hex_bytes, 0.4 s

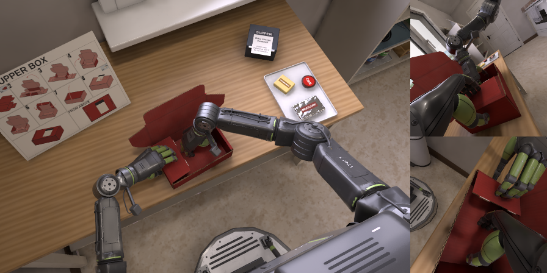R -2 1072 394, 37 92 11, -88 39 -27, 73, tips 15 3 124, 21 91 125, 4 91 125, -12 91 122, -27 93 108. L -121 1025 317, 36 89 29, -69 46 -55, 56, tips 15 -12 124, 21 -83 125, 4 -81 125, -13 -82 121, -27 -85 109. Base. Camera 1885, 1 92 38, 100 -1 0

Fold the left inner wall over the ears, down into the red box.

8008008008008008001D880080080080080080080080080080080080080080080080B7EB83F6308238336B880080080080180E8007F27FB808800800800800800800800800800
